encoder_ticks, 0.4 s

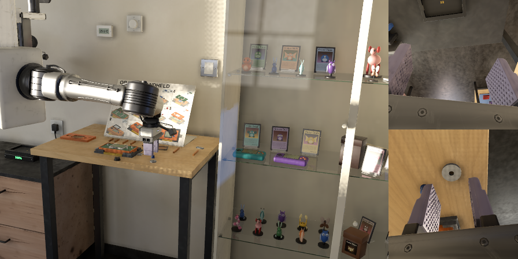R joints 82 83 -101 123 -101 75 -67, 369 -420 46, 0 0 -100, -95 -31 0, 38. L joints -19 111 23 113 110 -84 30, 412 443 262, 0 0 -100, 0 -100 0, 94. Torso joints 428. Base. Camera -774 -1432 527, 79 56 -25, 58 -81 3
2986,2995,897,3444,899,2898,1289,38,1831,3315,2308,3333,3295,1088,2386,94,428,0,0,2048

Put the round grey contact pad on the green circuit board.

2981,2992,894,3443,893,2892,1292,38,1831,3316,2308,3333,3295,1088,2386,94,428,0,0,2048
